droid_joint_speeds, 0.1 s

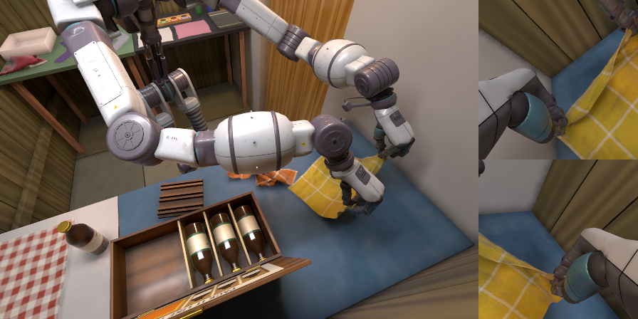R joints 77 17 -67 70 34 -66 49, 898 16 129, 3 2 -100, 100 7 3, 0, tips 20 49 153, 29 61 154, 6 62 155. L joints 62 31 -40 80 31 -67 11, 886 250 136, 9 19 -98, -97 26 -4, 0, tips 20 -49 153, 31 -58 154, 6 -63 154. Torso joints 539. Base. Camera 898 -389 717, -47 40 -79, 70 71 -6

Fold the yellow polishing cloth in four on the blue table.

[0.12, -0.30, 0.07, -0.72, 0.16, 0.24, -0.36, 1.00, 0.000, 0.000, 0.000, 0.000, 0.000, 0.000, 0.000, 0.000, 0.000, 0.25, -0.25, -0.10, -0.59, -0.09, 0.13, -0.23, 1.00, 0.000, 0.000, 0.000, 0.000, 0.000, 0.000, 0.000, 0.000, 0.000, 0.000, 0.000, 0.000, 0.00]
